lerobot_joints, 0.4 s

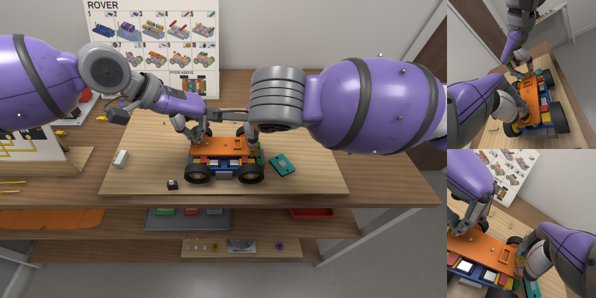R joints 108 36 -86 121 43 -93 90, 500 -65 899, 0 0 -100, 99 -13 0, 15, tips 13 31 124, 23 59 125, 6 62 125, -10 44 55. L joints 113 49 -90 106 98 -45 -18, 500 63 908, 0 -10 -100, -34 93 -9, 0, tips 15 -47 122, 22 -46 124, 5 -44 121, -10 -43 56. Torso joints 380. Base. Head 0 50. Camera 177 0 1254, 64 0 -77, 0 -100 0
{"right_j1.pos": 108.0, "right_j2.pos": 35.7, "right_j3.pos": -86.2, "right_j4.pos": 120.9, "right_j5.pos": 42.7, "right_j6.pos": -92.9, "right_j7.pos": 90.4, "right_grip.pos": 15, "right_thumb_x.pos": 13.3, "right_thumb_y.pos": 30.7, "right_thumb_z.pos": 123.7, "right_index_x.pos": 23.4, "right_index_y.pos": 59.4, "right_index_z.pos": 124.9, "right_middle_x.pos": 5.5, "right_middle_y.pos": 61.8, "right_middle_z.pos": 125.2, "right_ring_x.pos": -10.2, "right_ring_y.pos": 43.6, "right_ring_z.pos": 55.4, "left_j1.pos": 113.3, "left_j2.pos": 49.4, "left_j3.pos": -90.4, "left_j4.pos": 106.3, "left_j5.pos": 98.3, "left_j6.pos": -45.3, "left_j7.pos": -18.3, "left_grip.pos": 0, "left_thumb_x.pos": 15.1, "left_thumb_y.pos": -47.4, "left_thumb_z.pos": 121.6, "left_index_x.pos": 22.5, "left_index_y.pos": -46.3, "left_index_z.pos": 123.7, "left_middle_x.pos": 5.2, "left_middle_y.pos": -43.6, "left_middle_z.pos": 121.2, "left_ring_x.pos": -10.3, "left_ring_y.pos": -42.8, "left_ring_z.pos": 55.7, "t1.pos": 379.6, "forward.pos": 0.0, "left.pos": 0.0, "turn_left.pos": 0.0, "pan.pos": 0.1, "tilt.pos": 50.1}

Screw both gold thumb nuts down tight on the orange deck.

{"right_j1.pos": 107.8, "right_j2.pos": 34.5, "right_j3.pos": -85.9, "right_j4.pos": 120.1, "right_j5.pos": 42.6, "right_j6.pos": -95.3, "right_j7.pos": 92.9, "right_grip.pos": 0, "right_thumb_x.pos": 22.0, "right_thumb_y.pos": 63.9, "right_thumb_z.pos": 108.6, "right_index_x.pos": 20.4, "right_index_y.pos": 43.0, "right_index_z.pos": 117.8, "right_middle_x.pos": 5.1, "right_middle_y.pos": 45.4, "right_middle_z.pos": 117.8, "right_ring_x.pos": -10.2, "right_ring_y.pos": 43.7, "right_ring_z.pos": 55.5, "left_j1.pos": 112.4, "left_j2.pos": 49.0, "left_j3.pos": -91.2, "left_j4.pos": 105.7, "left_j5.pos": 97.4, "left_j6.pos": -44.9, "left_j7.pos": -18.6, "left_grip.pos": 0, "left_thumb_x.pos": 19.3, "left_thumb_y.pos": -72.8, "left_thumb_z.pos": 106.9, "left_index_x.pos": 18.4, "left_index_y.pos": -33.0, "left_index_z.pos": 117.1, "left_middle_x.pos": 4.7, "left_middle_y.pos": -35.2, "left_middle_z.pos": 115.9, "left_ring_x.pos": -10.2, "left_ring_y.pos": -42.9, "left_ring_z.pos": 55.7, "t1.pos": 379.3, "forward.pos": -0.1, "left.pos": -0.1, "turn_left.pos": 0.0, "pan.pos": 0.1, "tilt.pos": 50.0}
